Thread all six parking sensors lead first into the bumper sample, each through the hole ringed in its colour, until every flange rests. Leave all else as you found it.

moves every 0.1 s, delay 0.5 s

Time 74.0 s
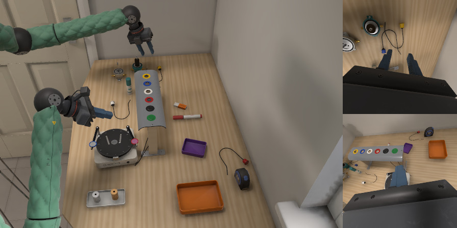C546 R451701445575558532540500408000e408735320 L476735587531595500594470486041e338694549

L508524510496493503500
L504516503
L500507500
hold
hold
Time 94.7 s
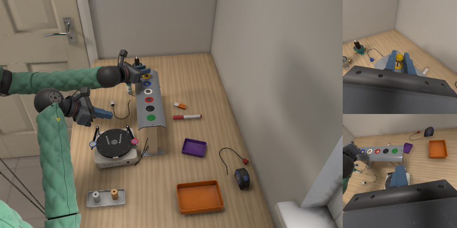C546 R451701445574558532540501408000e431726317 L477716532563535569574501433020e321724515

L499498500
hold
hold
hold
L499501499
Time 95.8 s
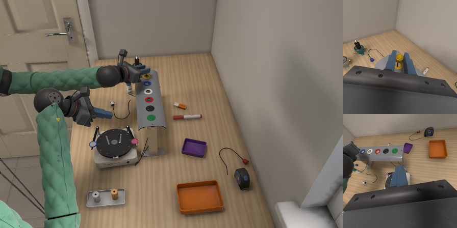C546 R451701445574558532540501408000e431726317 L477716532563535569574501433020e321724515

L499504499
L499501499
hold
hold
hold
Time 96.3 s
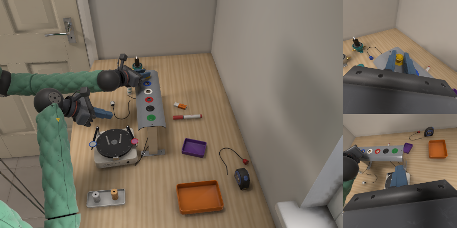C546 R451701445574558532540501408000e431726317 L477721532563534569574500433020e320725514

L499499499500500500513
hold
hold
hold
hold
hold
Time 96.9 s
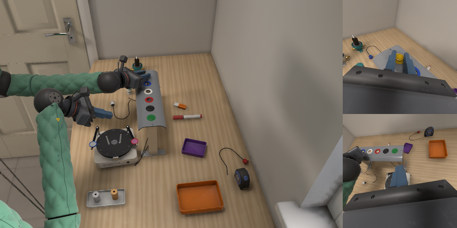C546 R451701445574558532540501408000e431726317 L477723532563534569574500433020e319725514

hold
hold
L497493497500500500504
L495486496500501501509
L495482497501504504500
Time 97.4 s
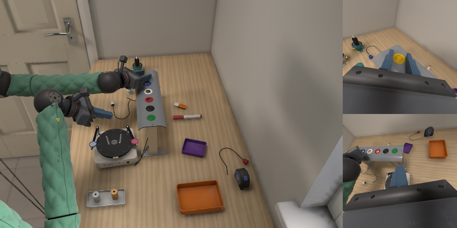C546 R451701445574558533540501408000e431726317 L477723532563534569574500433033e319725514

L496482501502508507500
R499499499 L499487507503512510500e498478535
L501493511504514512500e498473540
L502497514504515514500e499470541
L502498513503515514500e500470537
L502497513504515513500e501469537
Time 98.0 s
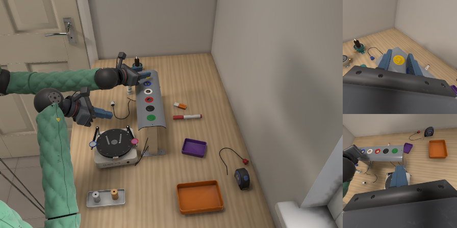C546 R451701445574558533540501408000e431726317 L475718531565536567571504430042e319724516

L502497513504515513500e502468535
L501497512504515513500e503468533
L502496513504515513500
L501497512503514513500
L501496513503515513500
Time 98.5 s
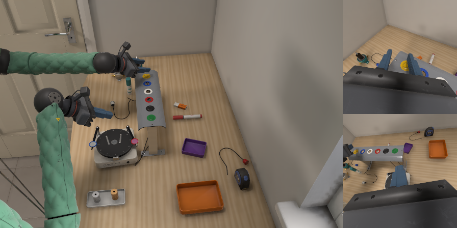C546 R451701445574558532540501408000e431726317 L476716537570547553548523415042e317711535

L501497512504515514500
L500497514504515514500
L500497512504515513500
L500497513504515513500
L500496513504515514500
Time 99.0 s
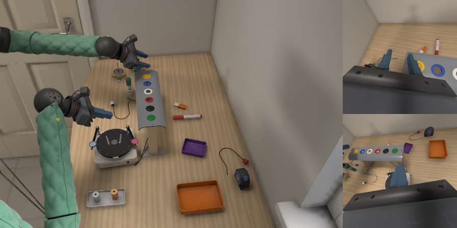C546 R451701445574558532540501408000e431726317 L477715545570560538518537409042e317694552

L500497513503514514500
L499499512503514514500
L499501512504515513500
L498502511504515513500
L498503510503514514500
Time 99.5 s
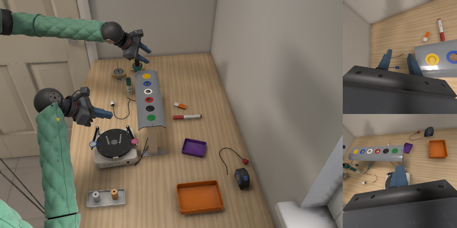C546 R451701445575558532540501408000e431726317 L478715552562574526483545412042e320679563

L498505510503514514500
L497508508503514513500
L496510508503515514500
L496511508503514514500
L496513507504514514500
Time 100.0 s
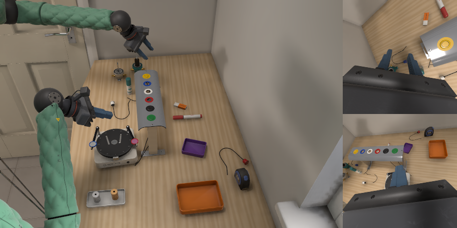C546 R451701445574558532540501408000e431726317 L478716559548586516450542424042e325668568

L495516506503514514500
L495517505503514514500
L494519505503514514500
L495520503503514514500
L494521503503514515500
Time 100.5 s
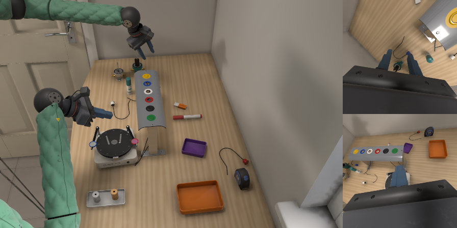C546 R451701445574558532540501408000e430726317 L476722565529595511424530443042e333663570

L494521504503513515500
L494521504503513514500
L494524504503514514500
L493527503503513513500e528503489
L493533503502510511500
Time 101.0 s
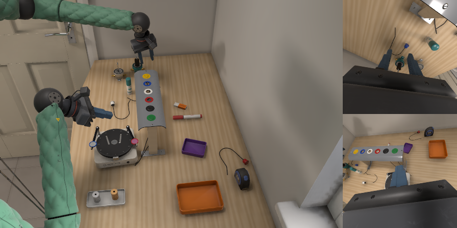C546 R451701445574558532540501408000e430726317 L474732568507599512406511466042e343662568

L492535502501506507500
L493532499501503503500
L495519499
L497507499501501500500
hold
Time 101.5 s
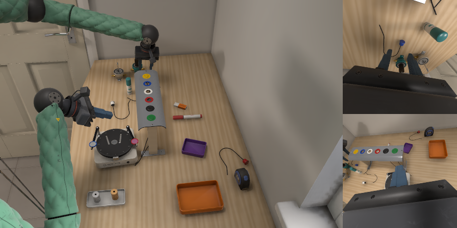C546 R451701445574558532540501408000e430726317 L471746571486597518401487489042e354663564

L500498498500500500500
hold
hold
L499501499500501500488
L498504498
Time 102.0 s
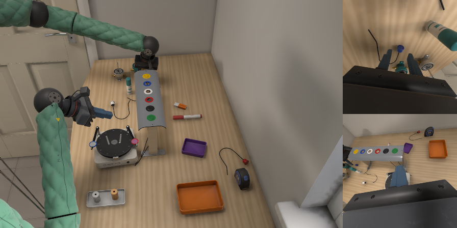C546 R451701445574558532540501408000e430726317 L469759571482596519402483494042e357667561

L497510497500502500500
L496514497500503500500
L496515498
L496514498501502500500
L497511498
L498507499
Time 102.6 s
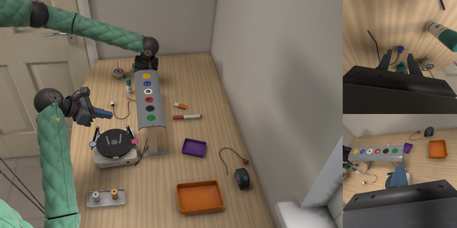C546 R451701445574558532540501408000e430726317 L468760571482596519402483495042e357668561

L499502499
hold
hold
L499499498500500500470
hold
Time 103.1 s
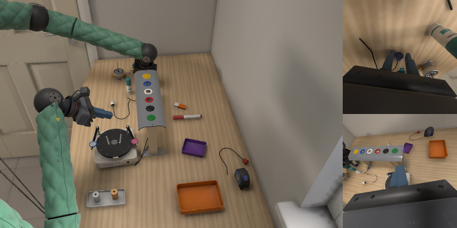C546 R451701445574558532540501408000e430726317 L467768570482596520402482498030e357671559

hold
hold
L500498499
hold
hold
L500496499
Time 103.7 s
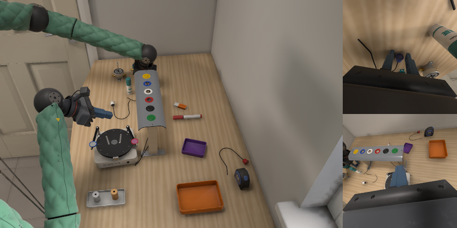C546 R451701445574558532540501408000e430726317 L467769571483596521401483498026e357671559

L501493499
L502486499500499499500
L502480498
L503471497499498498500
L503466495497496497500e500489506
L504460493495493494500
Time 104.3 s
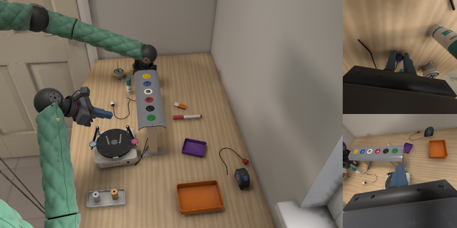C546 R451701445574558532540501408000e430726317 L467768571483596520402482498020e357671559

L504456489494490491500
L503456487493488489500
L503456486492487488500
L504455486492486488500
L504455486492486488500
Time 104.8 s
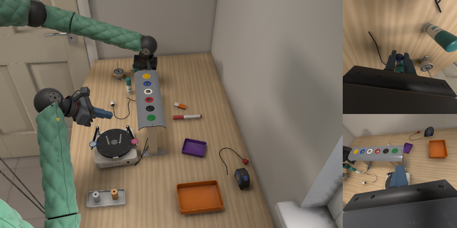C546 R451701445574558532540501408000e430726317 L468756569486597517401486494020e355667562

L504456486491486488500e484494506
L504456487491487488500
L504453487492486487500
L503455487492486487500
L504455486492486487500
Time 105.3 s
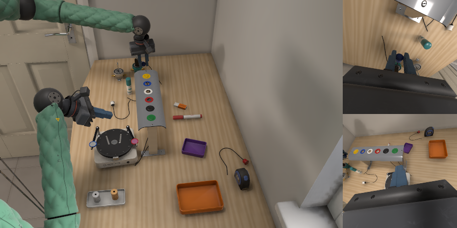C546 R451701445574558532540501408000e430726317 L471733563504600503404505472020e344663568

L504454487492487488500
L504454487492487488500
L504454488492487487500
L504455486492486487500
L504457483492486487500e490498502
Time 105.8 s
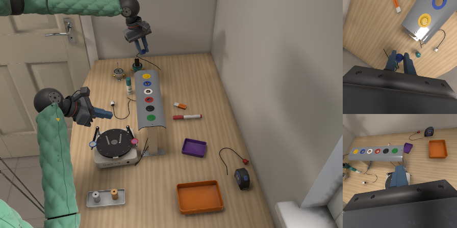C546 R451701445574558532540501408000e430726317 L473710557527596492417519447020e333659571

L505460481492486487500
L505463479492487487500
L506466475491487487500
L505470472492487488500
L505473469492486488500
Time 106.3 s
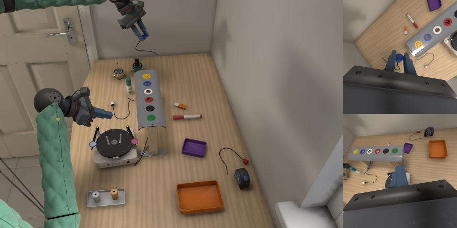C546 R451701445574558532540501408000e430726316 L475688551550586488438526426020e324658573

L505477466492486487500
L506480463492487487500
L506483460492487487500
L507486458492486487500
L506489455493486488500
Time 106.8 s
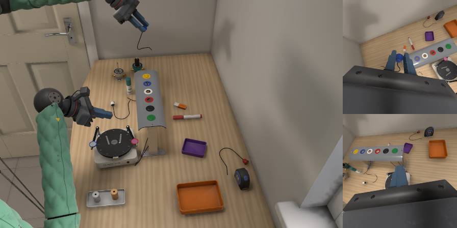C546 R451701445574558532540501408000e431726317 L477670539570571491464524410020e320659573

L506490455493487488500
L505491457493487488500
L504492464494488490500
L503493470495491492500
L503494476496493493500
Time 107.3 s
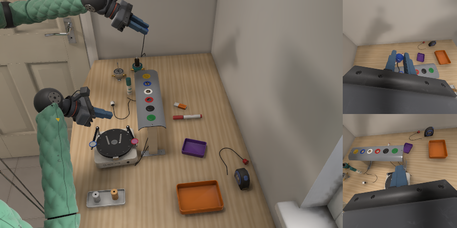C546 R451701445574558532540501408000e431726317 L480662520585553501492515401020e324673566

L502496481497494495500
L501496487499496497500
L500497492499498498500
hold
L499499498
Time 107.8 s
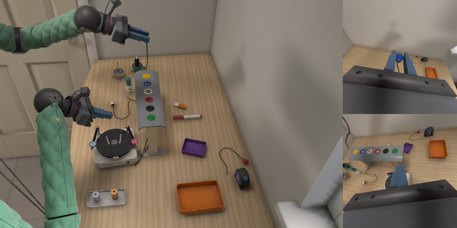C546 R451701445574558532540501408000e431726317 L483658501591538513513503401020e335694550

hold
hold
hold
L500499498501499500500
L501499499501498500500
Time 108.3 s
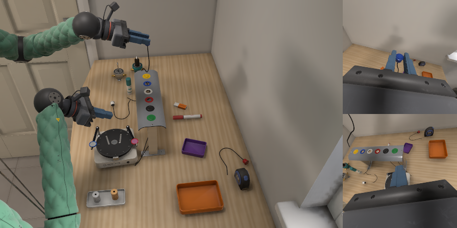C546 R451701445574558532540501408000e430726317 L483657497592534517519499402020e339700543

L504501500500496500500
L507502501500494500500
L510504501500491500500
L512506502500488500500
L515508503501485500500e527512477
L517508504501483500500
L518508505501482500500
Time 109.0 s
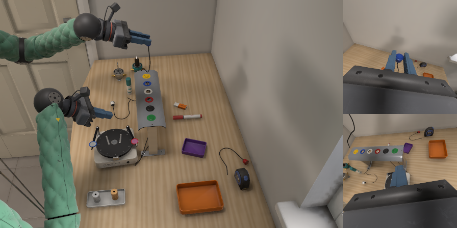C546 R451701445574558532540501408000e430726317 L484658497592534521522499403020e340701541

L517509504500482500500
L515508504500484500500
L512506503500486500500
L509504503501489500500
L506503501501492500500
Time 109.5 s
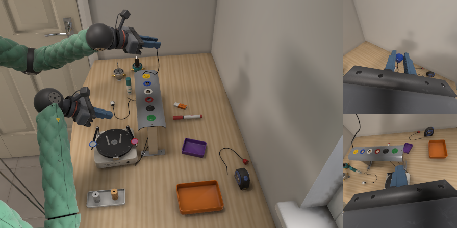C546 R451701445574558532540501408000e431726317 L492662499584534543545500411020e351707531

L504502501500495500500e510498495
L502500501500497500500
hold
L498499500
hold
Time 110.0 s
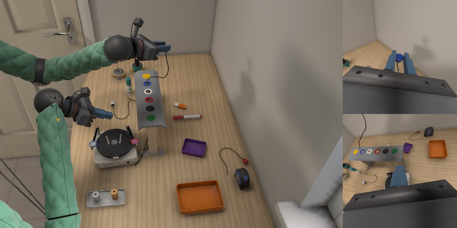C546 R451701445574558533540501408000e430726317 L500667501570534562566501425020e364711518

hold
hold
hold
hold
L498499501
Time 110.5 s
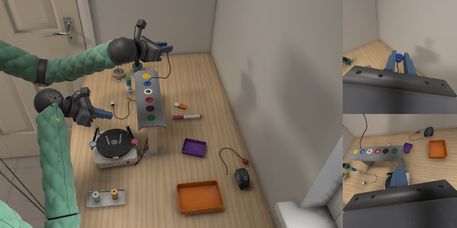C546 R451702445574558533540501408000e430726317 L501667502568534565569501427020e367711516

hold
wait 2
L499501498
L500504498
L498507499
L496508501
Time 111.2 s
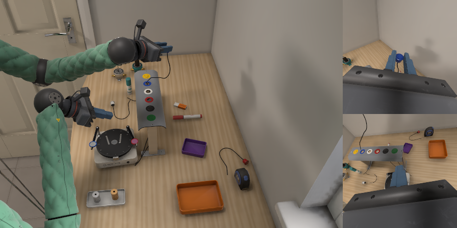C546 R451701445574558533540501408000e430726317 L501668502568534565569501427020e366711516

L494510502
L493509504
L491508506
L489507507
L490504506
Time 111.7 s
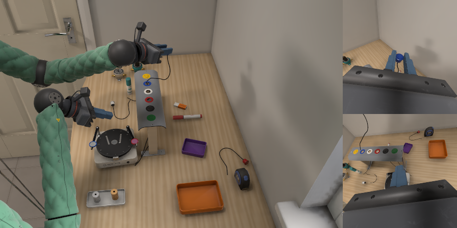C546 R451701445574558533540501408000e430726317 L500670502568534565569501428020e365712516

L492501505e494499507
hold
hold
L499498499
hold
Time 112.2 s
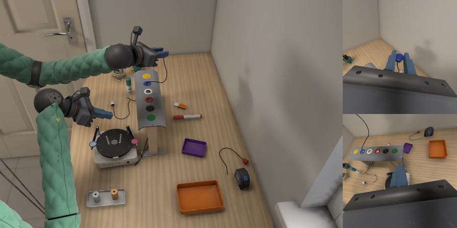C546 R451701445574558533540501408000e430726317 L497675504568534565569501427020e359714517

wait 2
L496499502
L492500505
L485501510
L478501514
L474501518e474498515
